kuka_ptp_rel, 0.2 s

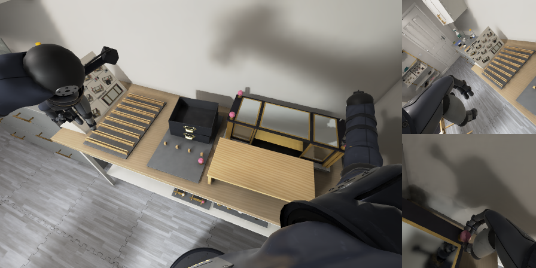R joints 7 46 39 57 -3 -95 90, 245 -776 203, 8 6 -99, -79 -61 -10, 20, tips 10 29 124, 24 65 125, 6 62 125, -10 43 56, -22 42 51. L joints 99 28 -92 110 63 -103 107, 530 102 475, 0 0 -100, -87 -50 0, 29, tips 15 -25 124, 24 -68 125, 7 -69 125, -10 -40 66, -21 -39 60. Torso joints 922. Base. Head -25 52. Camera 117 -31 827, 56 -26 -79, -43 -90 0

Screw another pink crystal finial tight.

R: PTP_REL {A1 -0.08, A2 -0.05, A3 0.03, A4 0.20, A5 0.00, A6 -0.11, A7 0.02}
R: GRIP(24.6)
R: SET_thumb({thumb_x 0.1, thumb_y -2.9, thumb_z 0.0})
R: SET_index({index_x -0.6, index_y 3.4, index_z 0.1})
R: SET_middle({middle_x -0.8, middle_y 3.6, middle_z 0.4})
L: PTP_REL {A1 -0.01, A2 0.10, A3 0.00, A4 0.05, A5 -0.01, A6 0.04, A7 -0.03}
L: GRIP(29.0)
